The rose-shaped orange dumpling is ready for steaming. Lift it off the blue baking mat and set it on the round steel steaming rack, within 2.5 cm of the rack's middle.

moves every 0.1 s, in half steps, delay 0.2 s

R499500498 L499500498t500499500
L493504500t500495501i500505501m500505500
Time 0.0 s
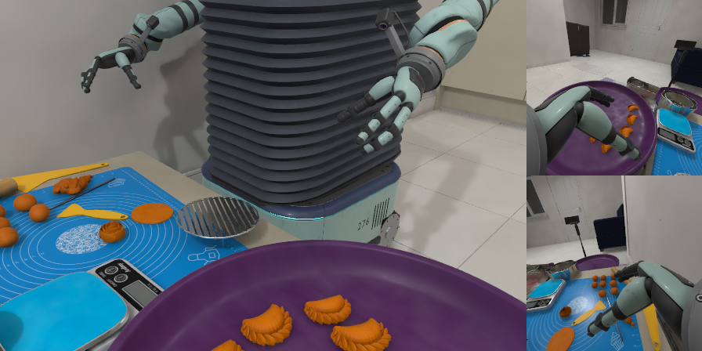C525 R423554472526559424407495464081t513490603i518589604m503590605e477505565 L530545379423563494493501600081t513510603i518411604m503411605e600489459

L484508502500504500500t500496501
L467516506499508498500t500494501i500505501m500505500
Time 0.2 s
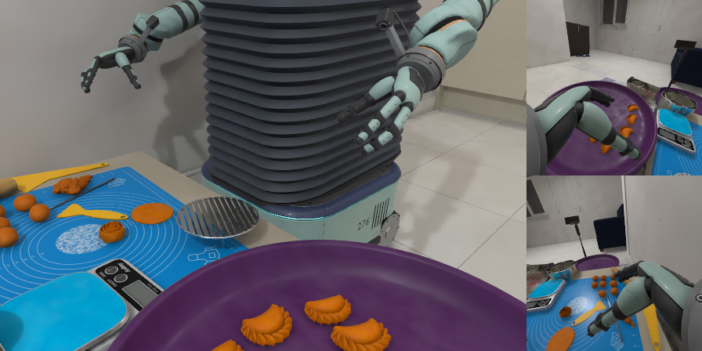C525 R423554472526559424407495464081t513490603i518589604m503590605e477505565 L530545379423563494493501600081t513510603i518411604m503411605e600489459

L451526511497510500500t500497501i500501500m500501500
L436536514497514500500t500489501i500506501m500502500
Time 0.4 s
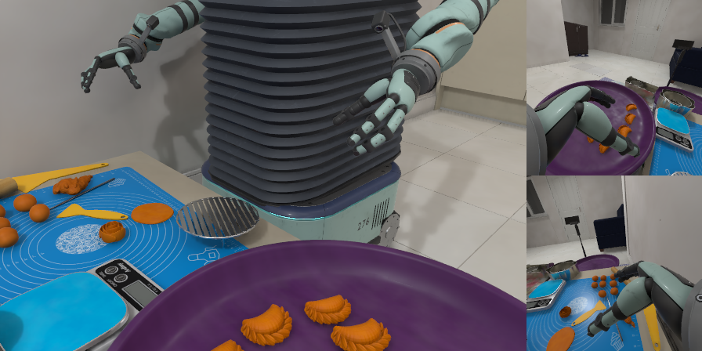C525 R422554472526559424407495464081t513490603i518589604m503590605e477505565 L528546380422563495495501600079t513506604i518416605m503415605e600490459

L424542518496518498500t500499500i500502500m500503500
L415546519496520498500t500493501i500504501
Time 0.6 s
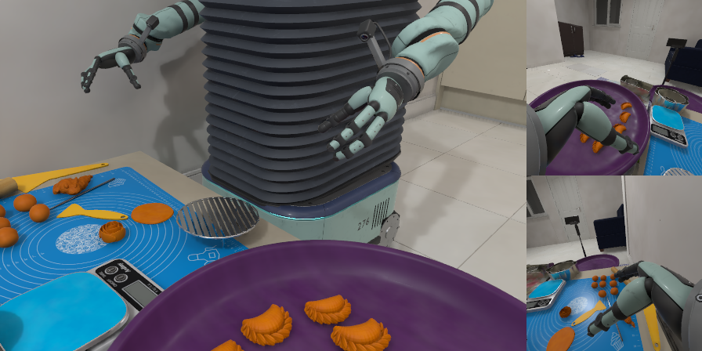C525 R422554472526559424407495464081t513490603i518589604m503590605e477505565 L522549382422563498499502600075t513504605i518417605m503416605e597493458

L409548521496520498500t500485500i500510501m500507500
L408550522496520498500t500503499i500499499m500501500
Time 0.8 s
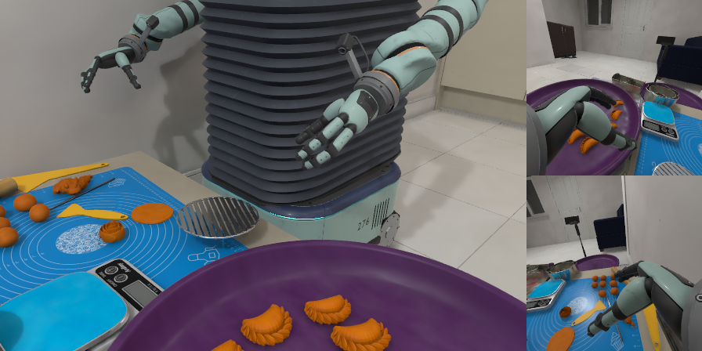C525 R422554472526559424407495464081t513490603i518589604m503590605e477505565 L515553383423563501504504600068t513499605i518420606m503417605e594498456

L409550521496522498500i500496499m500499500
L409552521496522498500
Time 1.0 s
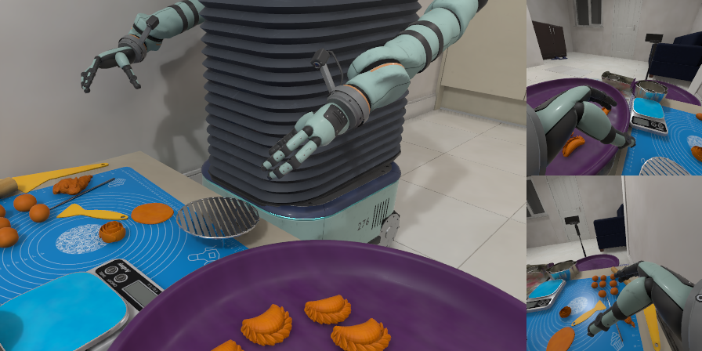C525 R422554472526559424407495464081t513490603i518589604m503590605e477505565 L503560387423564507514506599057t513492606i518425607m503421605e589504453

L409552521494522499500
L409550521496522498500
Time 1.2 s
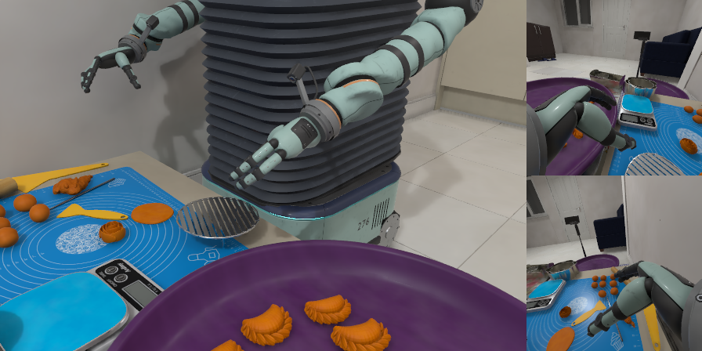C525 R422554472526559424407495464081t513490603i518589604m503590605e477505565 L493565390424564512522508597068t513500605i518420606m503419605e584509449

L411550520496520498500
L410552523496520498500
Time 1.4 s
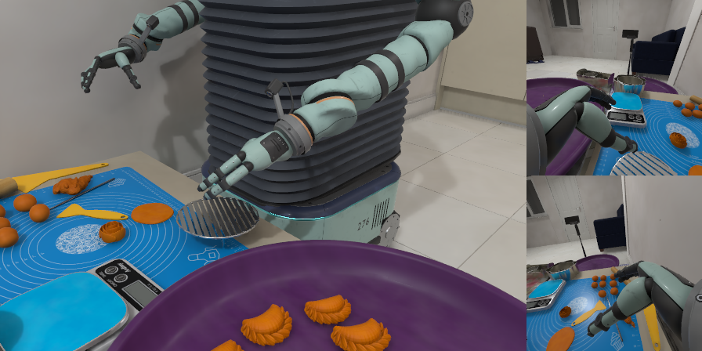C525 R422554472526559424407495464081t513490603i518589604m503590605e477505565 L483571392426565517530510595071t513502604i518419606m503419605e578514443

L412552522496520498500
L416550521496520498500
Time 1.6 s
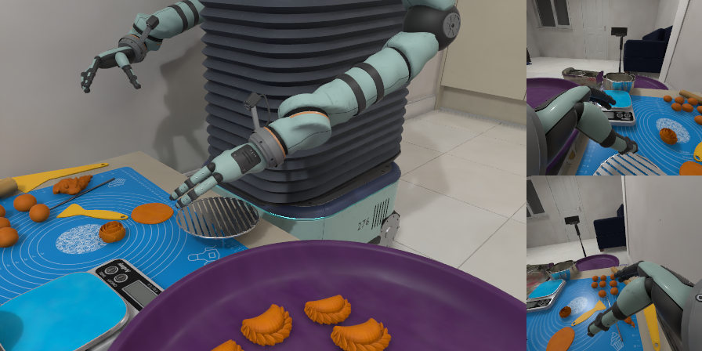C525 R422554472526559424407495464081t513490603i518589604m503590605e477505565 L473577395427565521537511592071t513503604i518419606m503419605e572518438

L421546520496520498500
L431542518496516498500
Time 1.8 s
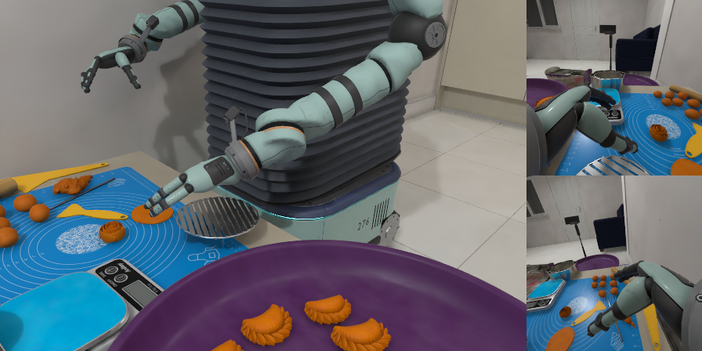C525 R422554472526559424407495464081t513490603i518589604m503590605e477505565 L463583398429566526544513589072t513503604i518419606m503419605e564521432

L445538515499514498500
L459530512499510498500
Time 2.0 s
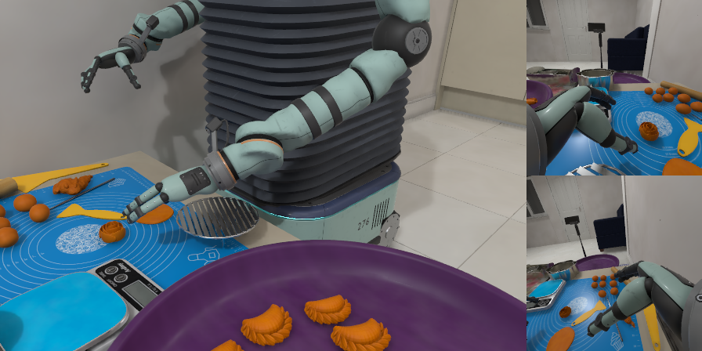C525 R422554472526559424407495464081t513490603i518589604m503590605e477505565 L454588401431567529550514585072t513503604i518419606m503419605e556523425

L476520508499506498500
L486512505
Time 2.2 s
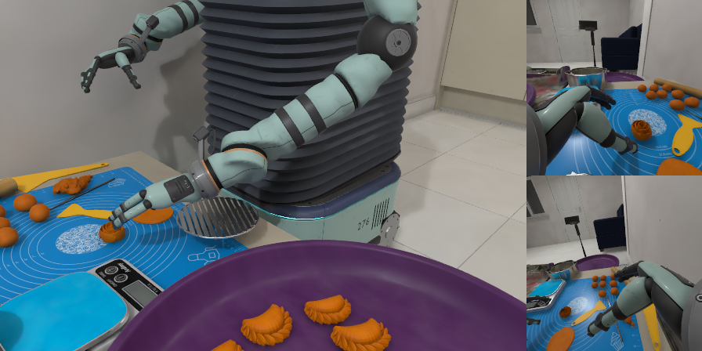C525 R422554472526559424407495464081t513490603i518589604m503590605e477505565 L449592402433567532554515583072t513503604i518419606m503419605e548523420

hold
hold
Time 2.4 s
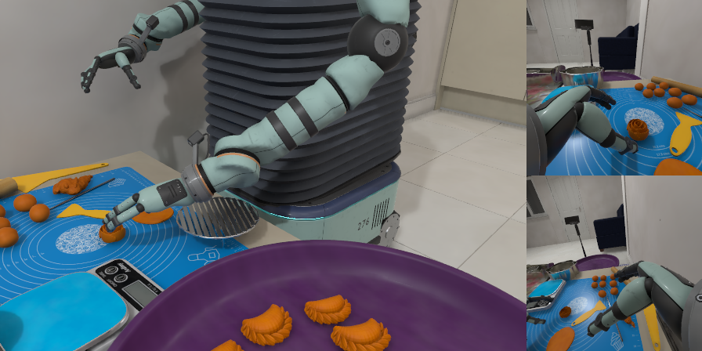C525 R422554472526559424407495464081t513490603i518589604m503590605e477505565 L447593403434567533556515582072t513503604i518419606m503419605e544523418

hold
hold
L499502498500502500500
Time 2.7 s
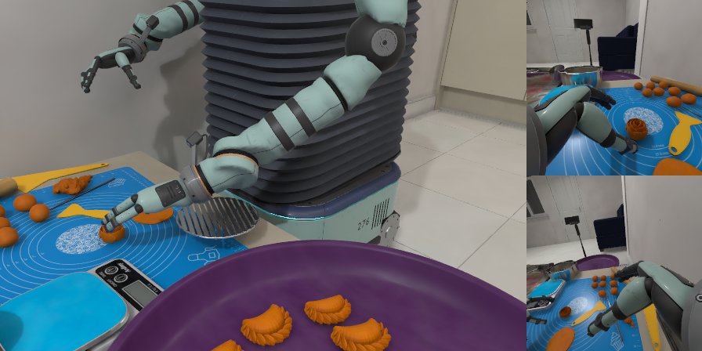C525 R422554472526559424407495464081t513490603i518589604m503590605e477505565 L447594404434567533556515582072t513503604i518419606m503419605e543523418

hold
hold
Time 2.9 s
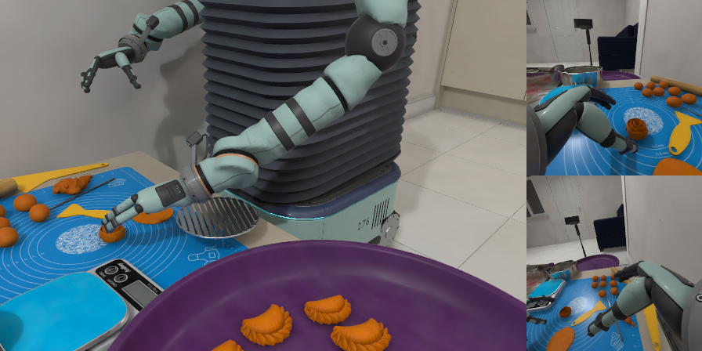C525 R422554472526559424407495464081t513490603i518589604m503590605e477505565 L446594404434567533556515581072t513503604i518419606m503419605e543523418

L497504500t500499500m500501500
L485516506t500494500i500504500m500505500
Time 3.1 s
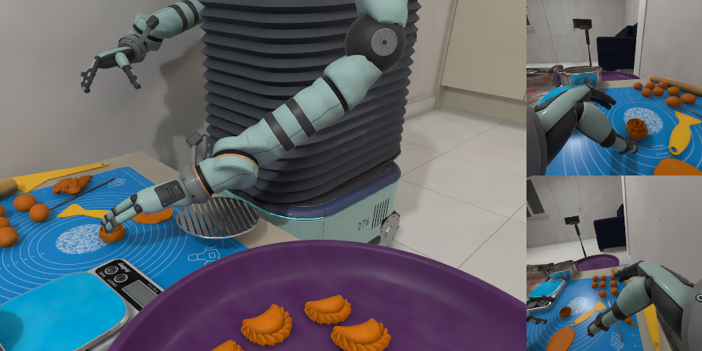C525 R422554472526559424407495464081t513490603i518589604m503590605e477505565 L446594403434567534557515581072t513503604i518419606m503419605e543523417

L469530512
L462536515t500494500i500504500m500505500
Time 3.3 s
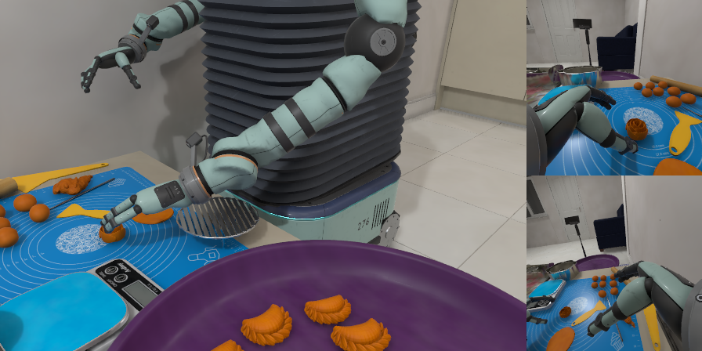C525 R422554472526559424407495464081t513490603i518589604m503590605e477505565 L446594404434567534557515581071t513502604i518419606m503419605e543523417

L461538518i500504500m500504500
L469534515t500499500i500501500m500501500
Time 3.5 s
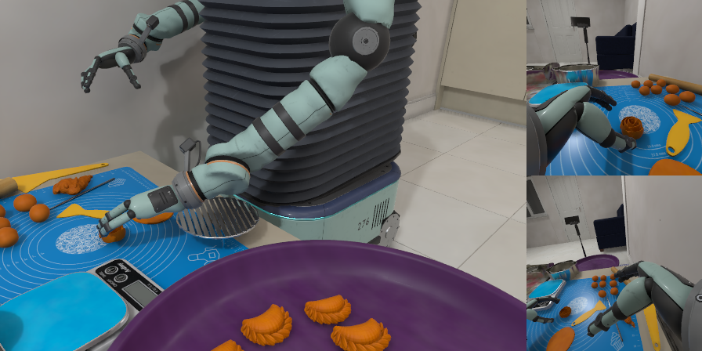C525 R422554472526559424407495464081t513490603i518589604m503590605e477505565 L442598405434567534557515581063t513498604i518422606m504423605e537523416

L481526508t500492500i500504500m500502500
L491514501t500499500i500501500
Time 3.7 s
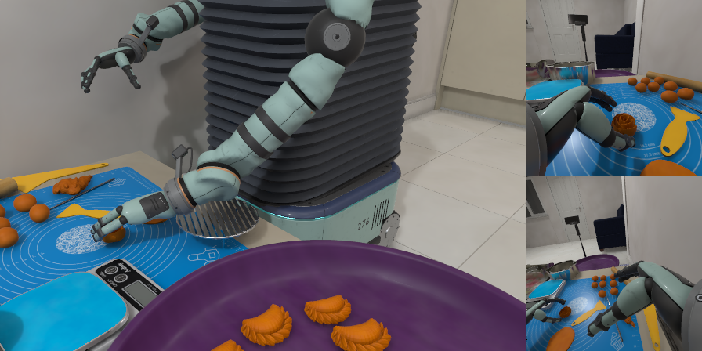C525 R422554472526559424407495464081t513490603i518589604m503590605e477505565 L438602407434567534556515581059t513496604i518424606m504425605e527522416

Lt500495500i500502500m500502500
Lt500503500m500501500
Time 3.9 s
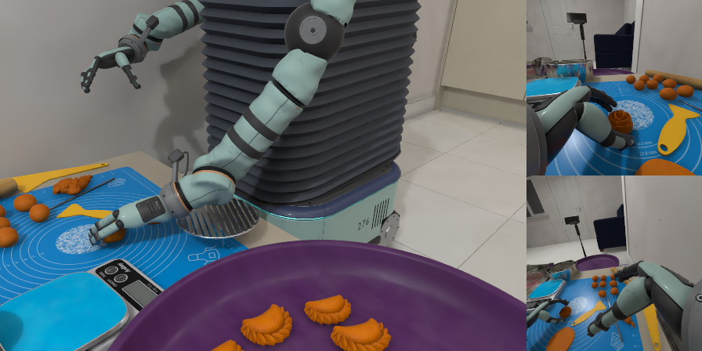C525 R422554472526559424407495464081t513490603i518589604m503590605e477505565 L437604408434567534557515581055t513493604i518426606m504425605e520520417

hold
hold
hold
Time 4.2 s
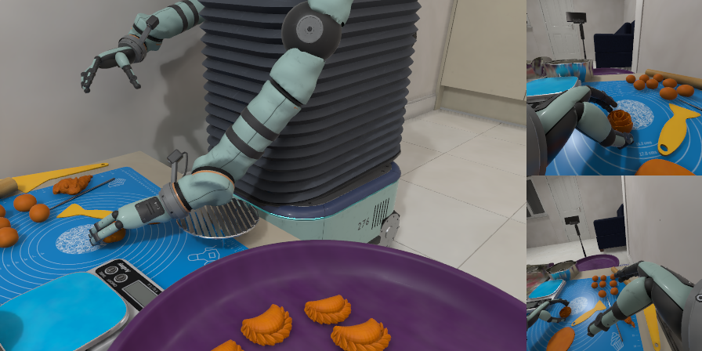C525 R422554472526559424407495464081t513490603i518589604m503590605e477505565 L437604408434567534557515581054t513493604i518426606m504427605e519520417

L497504500
L497506500
hold
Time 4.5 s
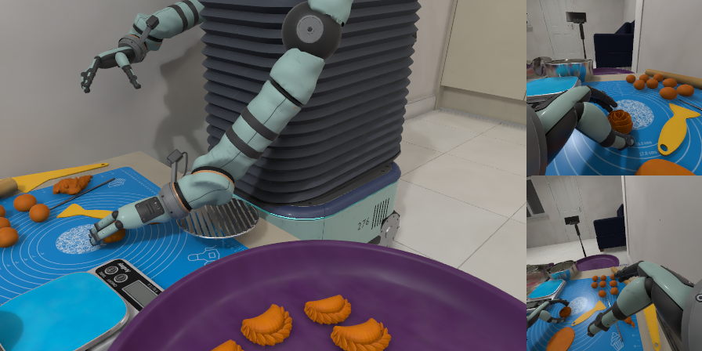C525 R422554472526559424407495464081t513490603i518589604m503590605e477505565 L437604408434567534557515581056t513495604i518426606m504427605e519520417

hold
hold
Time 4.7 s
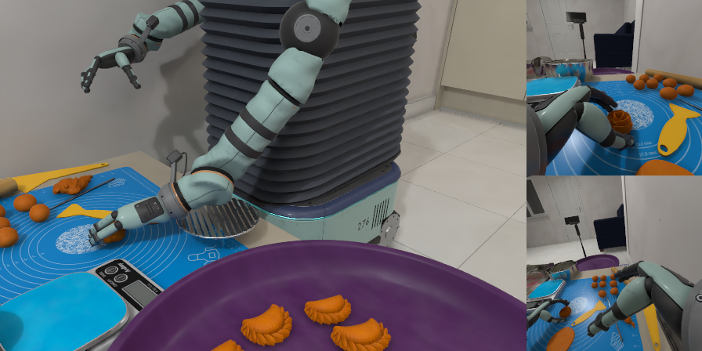C525 R422554472526559424407495464081t513490603i518589604m503590605e477505565 L436604408434567533556515581056t513495604i518426606m504427605e517520417

Lt502487500i500513500m500512500
Lt502483500i500514500
Lm500512500
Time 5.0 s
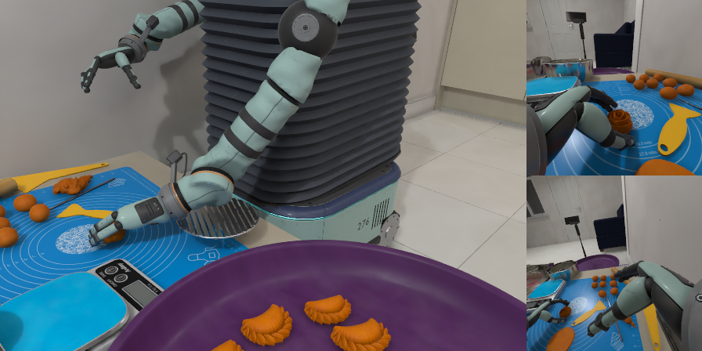C525 R422554472526559424407495464081t513490603i518589604m503590605e477505565 L436604408434567534557515581056t513495604i518426606m504427605e517520417

Lt501491500m500508500
hold
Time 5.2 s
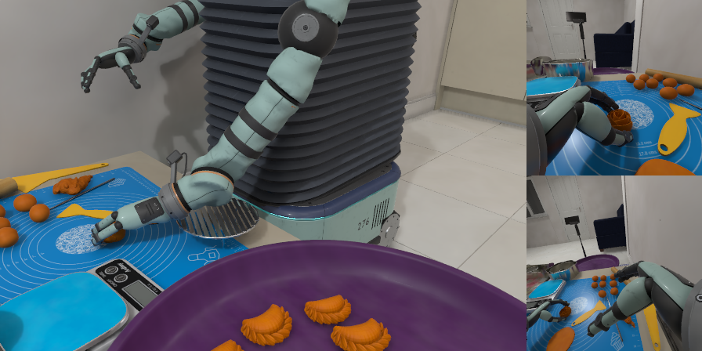C525 R422554472526559424407495464081t513490603i518589604m503590605e477505565 L436604408434567534557515581038t514486605i518436606m504435605e517520417

hold
hold
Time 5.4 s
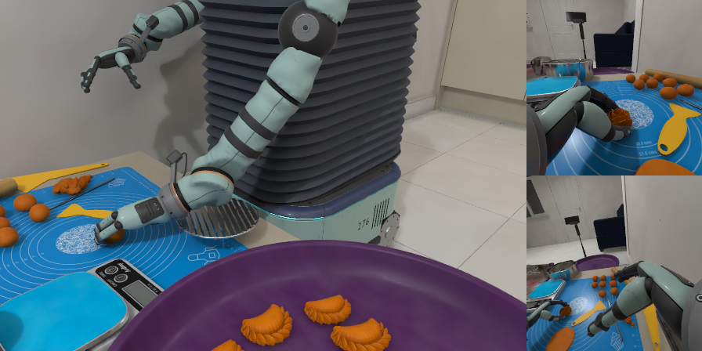C525 R422554472526559424407495464081t513490603i518589604m503590605e477505565 L436604408434567534557515581028t515480605i518439606m504439606e517520417

hold
hold
L500490500
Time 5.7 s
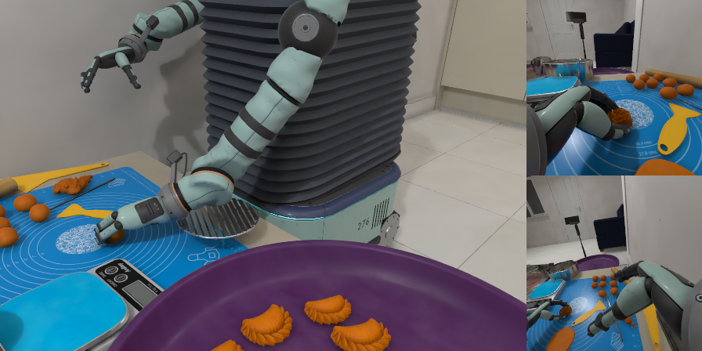C525 R422554472526559424407495464081t513490603i518589604m503590605e477505565 L436604408434567534557515581026t515479605i518440606m504442606e517520417

L501474502
L507454500
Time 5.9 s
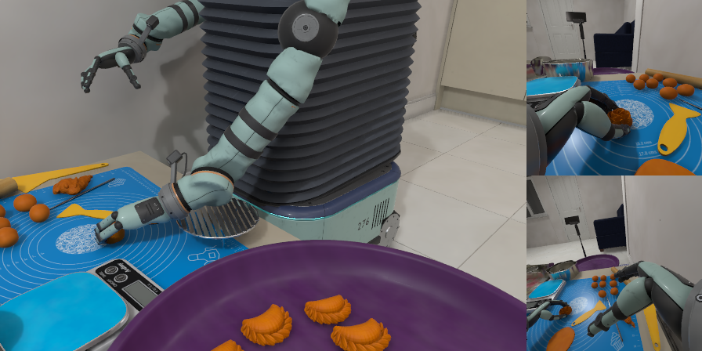C525 R422554472526559424407495464081t513490603i518589604m503590605e477505565 L436604408434567534557515581025t515479605i518440606m504442606e517520417

L516442498
L528448497
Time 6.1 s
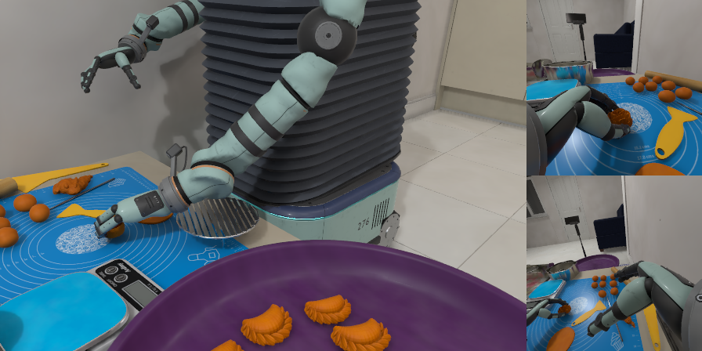C525 R422554472526559424407495464081t513490603i518589604m503590605e477505565 L437600409434568534557515581025t515478605i518440606m504442606e525522417

L530462500
L518482502
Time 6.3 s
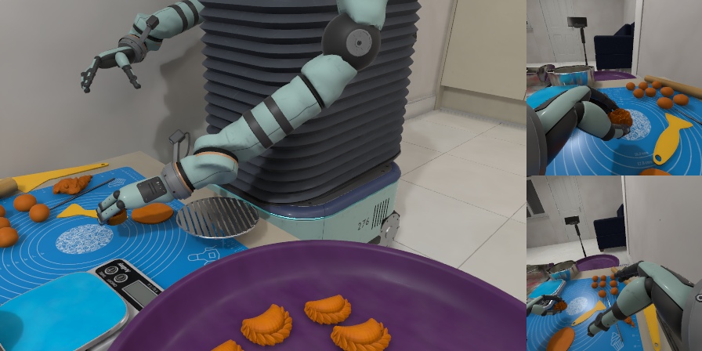C525 R422554472526559424407495464081t513490603i518589604m503590605e477505565 L439593408435568534557515581025t515478605i518440606m504442606e535523420

L507496500
hold
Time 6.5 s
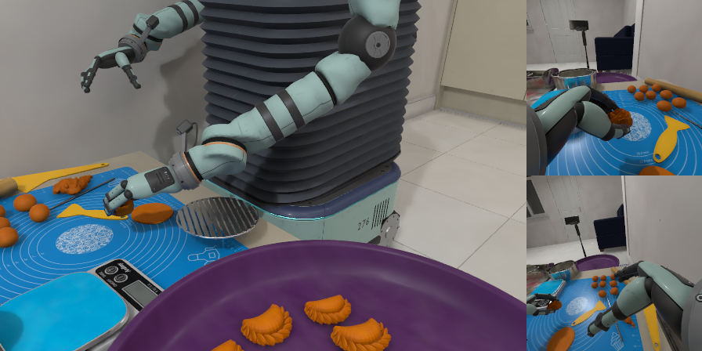C525 R422554472526559424407495464081t513490603i518589604m503590605e477505565 L442590409435568534557515581025t515478605i518440606m504442606e542524424

hold
L516498501
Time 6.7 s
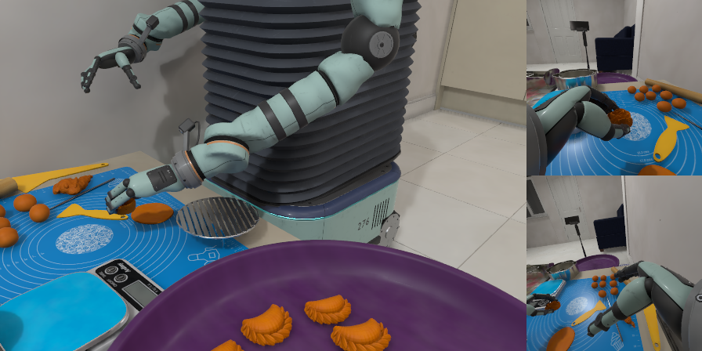C525 R422554472526559424407495464081t513490603i518589604m503590605e477505565 L443589408434568534557515581025t515478605i518440606m504442606e543524424

L534494503
L555492505500502500500
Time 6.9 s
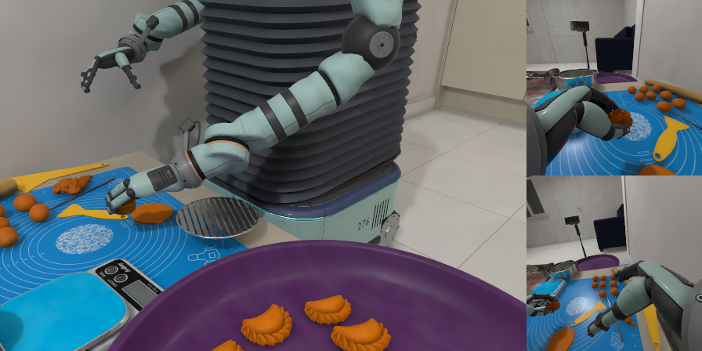C525 R422554472526559424407495464081t513490603i518589604m503590605e477505565 L443589409434567534557515581024t515478605i518440606m504442606e543524424

L576494506
L587496508501504502500
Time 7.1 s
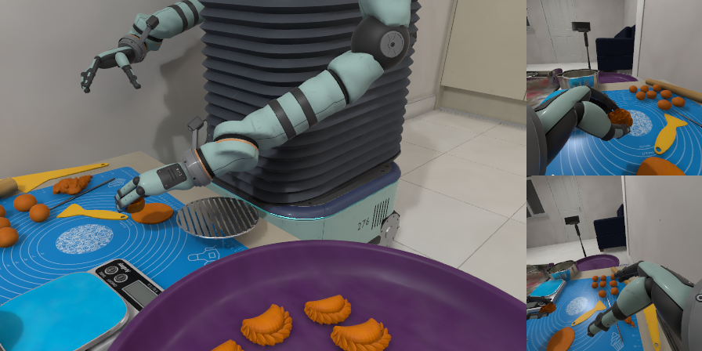C525 R422554472526559424407495464081t513490603i518589604m503590605e477505565 L448588409434568534557515581024t515478605i518440606m504442606e547524425

L590498509501504502500
L587504508
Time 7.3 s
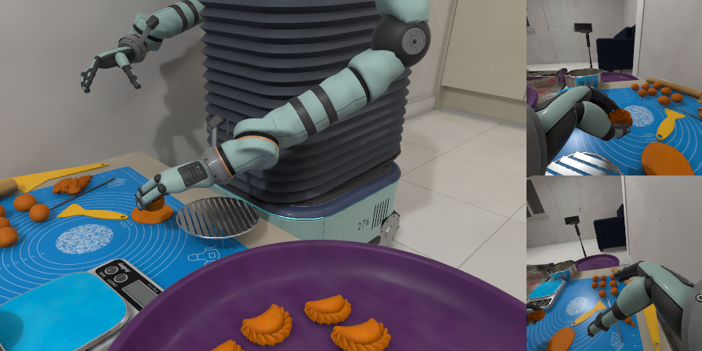C525 R422554472526559424407495464081t513490603i518589604m503590605e477505565 L457587410435568534558515580024t515478605i518440606m504442606e556523425

L582510507500504500500
L571518506
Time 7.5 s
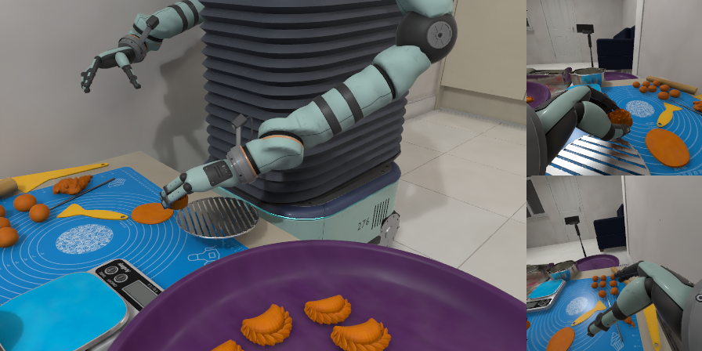C525 R422554472526559424407495464081t513490603i518589604m503590605e477505565 L465587410435568535558515580024t515478605i518440606m504442606e565520423

L555526505
L534524503501502502500
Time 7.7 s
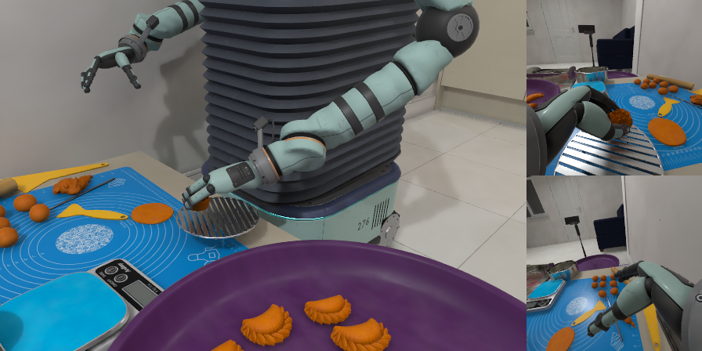C525 R422554472526559424407495464081t513490603i518589604m503590605e477505565 L474588411436568535559515579024t515478605i518440606m504442606e571517421

L516520501
L504514499502502499500
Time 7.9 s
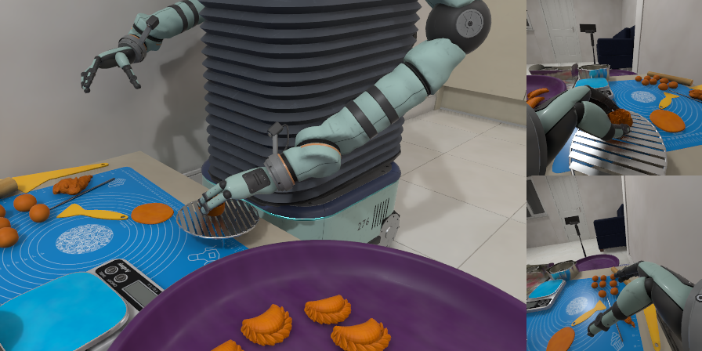C525 R422554472526559424407495464081t513490603i518589604m503590605e477505565 L481591411436568536560515579024t515478605i518440606m504442606e574516418

hold
hold
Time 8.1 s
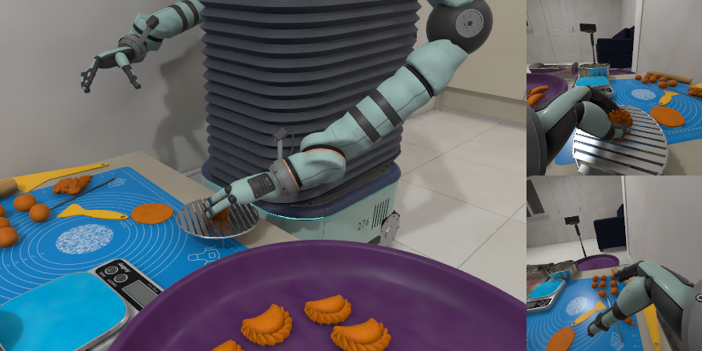C525 R422554472526559424407495464081t513490603i518589604m503590605e477505565 L483593412435567536560515578024t515478605i518440606m504442606e574516416

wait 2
L500500500
L498500501
L498500501
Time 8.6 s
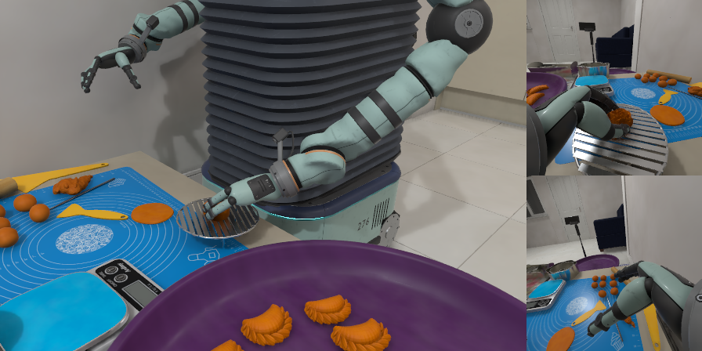C525 R422554472526559424407495464081t513490603i518589604m503590605e477505565 L483593412436567537561515578024t515478605i518440606m504442606e574516416

hold
hold
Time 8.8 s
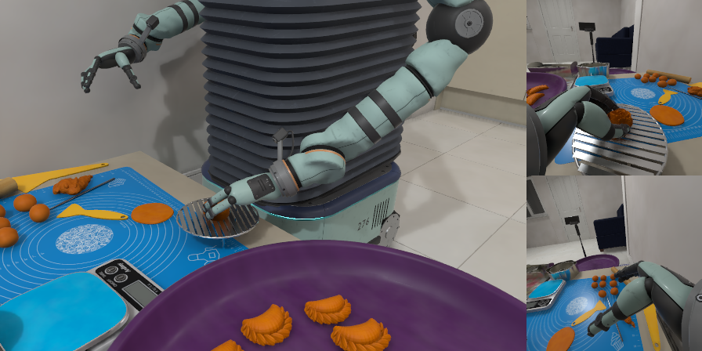C525 R422554472526559424407495464081t513490603i518589604m503590605e477505565 L483593412436567537561515578024t515478605i518440606m504442606e574516416

L502500499t497503500m500498500
L503498498t497510499i500495499m500491499
L506488495t497516499i500489500m500485499
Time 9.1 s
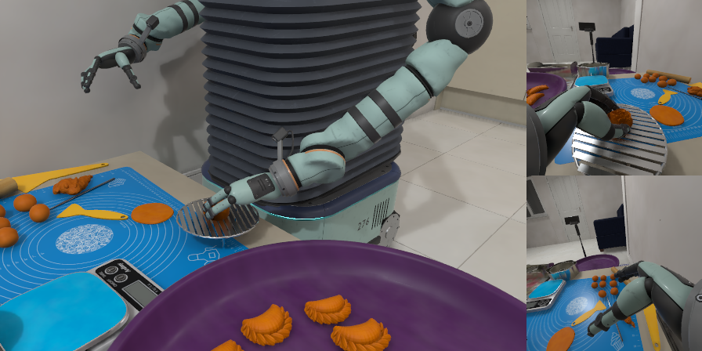C525 R422554472526559424407495464081t513490603i518589604m503590605e477505565 L483593412436567537561515578024t515478605i518440606m504442606e574516416

L511476492t499516500i500486500m500485500
L522458486t500510500
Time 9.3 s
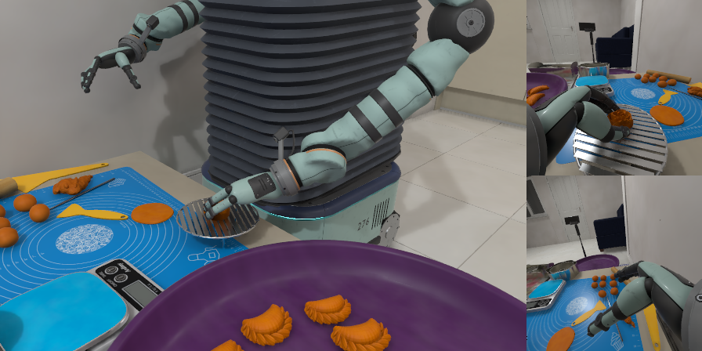C525 R422554472526559424407495464081t513490603i518589604m503590605e477505565 L483592412436567537561515578033t513483605i518438605m504437605e574515416

L531440482m500496500
L535426480
